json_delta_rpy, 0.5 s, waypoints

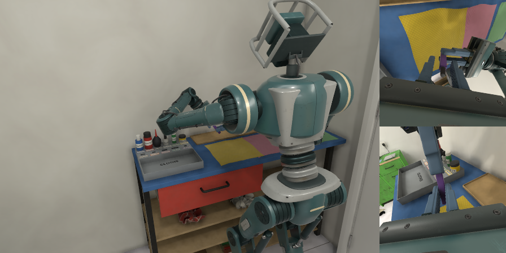R 466 99 126, 34 90 -27, 93 -36 0, 12. L 477 128 160, -19 -53 -83, -29 -77 56, 33. Base. Camera -745 644 685, 88 -28 -37, -33 -94 -6

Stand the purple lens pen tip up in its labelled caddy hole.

{"right": {"position": {"x": 0.0, "y": 0.0, "z": 0.1}, "grip": 0.08}, "left": {"position": {"x": -2.5, "y": -5.4, "z": -7.5}, "rotation": {"roll": -0.1, "pitch": 0.0, "yaw": 0.0}}, "base": {"forward": 0.1, "left": 0.0, "turn_left": 0.0}}
